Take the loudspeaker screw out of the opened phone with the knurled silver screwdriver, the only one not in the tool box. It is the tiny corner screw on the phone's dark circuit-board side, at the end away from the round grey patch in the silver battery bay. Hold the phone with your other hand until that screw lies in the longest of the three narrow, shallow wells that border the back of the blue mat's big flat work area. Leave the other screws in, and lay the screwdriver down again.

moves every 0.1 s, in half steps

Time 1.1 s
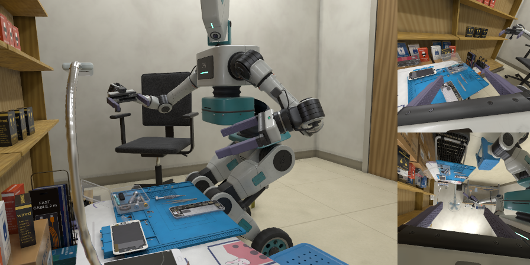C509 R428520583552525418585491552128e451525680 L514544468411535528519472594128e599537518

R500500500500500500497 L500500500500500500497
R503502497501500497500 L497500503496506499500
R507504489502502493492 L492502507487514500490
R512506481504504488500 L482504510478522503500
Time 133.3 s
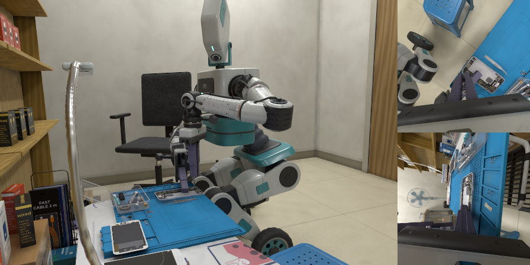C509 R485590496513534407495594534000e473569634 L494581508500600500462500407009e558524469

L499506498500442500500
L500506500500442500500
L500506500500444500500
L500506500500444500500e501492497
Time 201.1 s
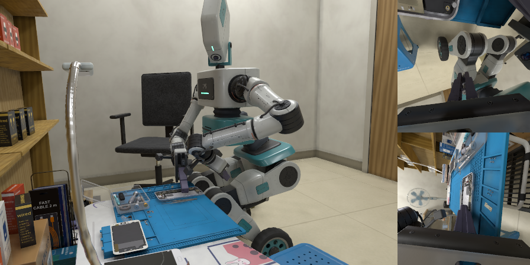C509 R485590496513534407495594534000e473568634 L525592536541564565434472570009e565526470

hold
hold
L490486491495500504500
L481470481488502508500
L470456474481502513500
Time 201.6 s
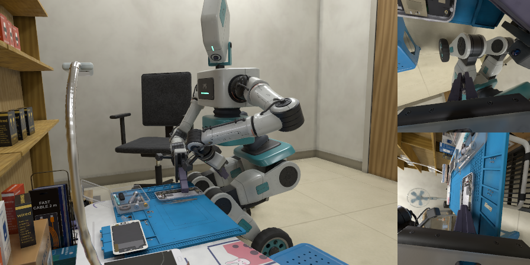C509 R485590496513534407495594534000e473568634 L523589534540568562435473571009e565524470

L461452467476502517500
L457454462474504517500
L457460462472504518500
L457468462473502520500
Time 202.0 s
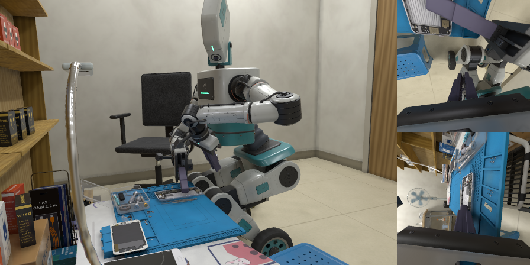C509 R485590496513534407495594534000e473568634 L514579526531583546440479577009e563520468

L457474462473502520500
L457482462473504520500
L457488462471504520500
L457496462471502520500
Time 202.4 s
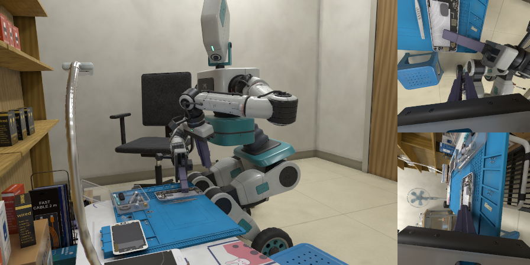C509 R485590496513534407495594534000e473568634 L505575518518595526445487582009e560520468

L458502464472502518500
L460510465474504517500
L464516468474502517500
L471516476480502515500
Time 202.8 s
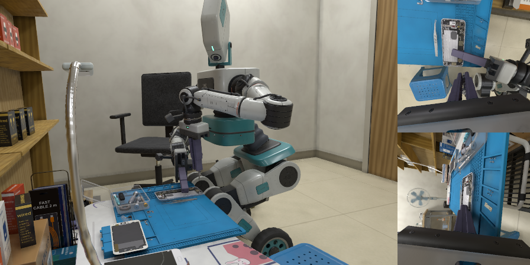C509 R485590496513534407495594534000e473568634 L496577510505600506447497585009e556523468

L482514483487502511500
L491512492
L497510497
L500508500
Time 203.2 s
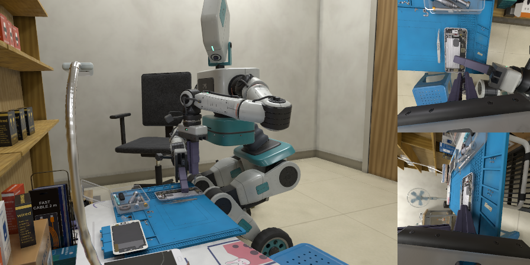C509 R485590496513534407495594534000e473568634 L493579508500600500448500585009e556524468

L502506499
L500504500
L500504500
hold
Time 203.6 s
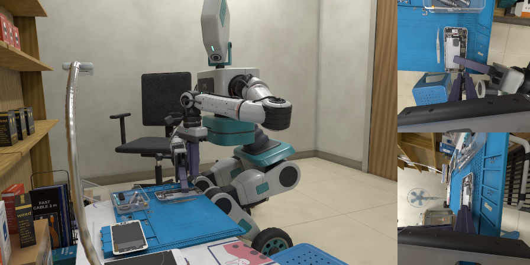C509 R485590496513534407495594534000e473568634 L493580508500600501448500585009e557524468

L500502500
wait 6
L500502500
L499502498
hold
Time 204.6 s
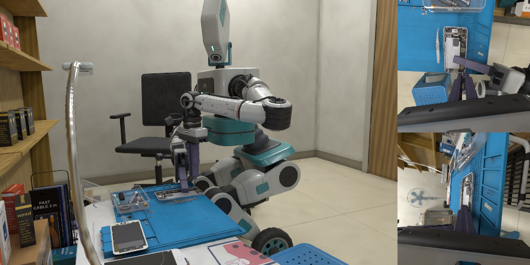C509 R485590496513534407495594534000e473568634 L493581508500600501448499585009e557524468

L501500497
hold
L501500497
hold
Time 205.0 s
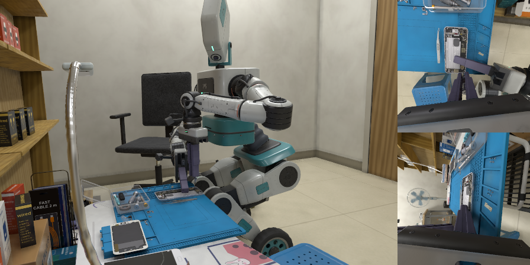C509 R485590496513534407495594534000e473568634 L494581508500600501448499585009e557523468

L501500497
L501500497
L501500496
hold
